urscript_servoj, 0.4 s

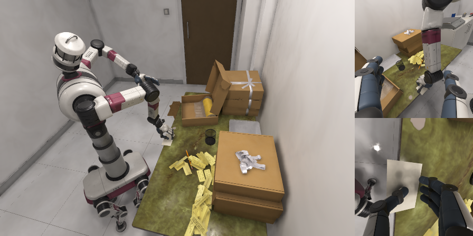R joints 89 -8 21 87 -117 -40 151, 495 -113 26, 35 -22 -91, 78 -47 41, 23, tips 0 -21 144, 23 20 146, 0 20 146, -23 20 147. L joints 115 51 46 120 26 -18 -48, 467 47 418, 18 -92 -34, -96 -8 -28, 126, tips 0 76 145, 23 -74 147, 0 -74 147, -23 -74 147. Torso joints 333. Camera 106 -1087 1078, 34 69 -64, 86 -51 -9
servoj([1.5503, -0.1415, 0.3711, 1.5118, -2.0350, -0.7024, 2.6410]) # right
rq_move(208) # right
set_thumb([0.000, -0.021, 0.144]) # right
set_index([0.023, 0.020, 0.146]) # right
set_middle([0.000, 0.020, 0.146]) # right
set_ring([-0.023, 0.020, 0.147]) # right
servoj([2.0102, 0.8970, 0.8002, 2.0957, 0.4511, -0.3063, -0.8398]) # left
rq_move(0) # left
set_thumb([0.000, 0.076, 0.145]) # left
set_index([0.023, -0.074, 0.147]) # left
set_middle([0.000, -0.074, 0.147]) # left
set_ring([-0.023, -0.074, 0.147]) # left
set_torso([0.333])

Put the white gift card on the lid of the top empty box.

servoj([1.5476, -0.1462, 0.3736, 1.5153, -2.0358, -0.7066, 2.6472]) # right
rq_move(198) # right
set_thumb([0.000, -0.025, 0.146]) # right
set_middle([0.000, 0.021, 0.147]) # right
set_ring([-0.023, 0.021, 0.147]) # right
